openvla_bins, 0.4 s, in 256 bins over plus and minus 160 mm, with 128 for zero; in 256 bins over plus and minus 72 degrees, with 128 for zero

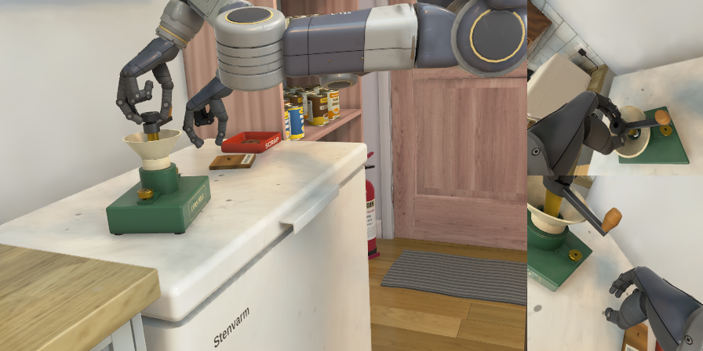R -119 -76 1232, 9 93 36, -99 4 16, 27, tips 14 26 124, 23 68 125, 6 68 125, -10 40 66, -21 39 60. L -207 -111 1035, 9 96 27, 98 -13 13, 29, tips 15 -23 124, 23 -69 126, 6 -67 125, -10 -40 66, -21 -39 60. Base. Camera 1208, -8 -96 -27

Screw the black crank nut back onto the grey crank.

128 128 128 128 128 128 72 128 128 128 128 128 128 128 128 128 128 128 128 128 128 128 129 129 127 135 206 150 28 128 119 127 128 133 127 128 130 127 128 128 125 129 127 125 128 128 128
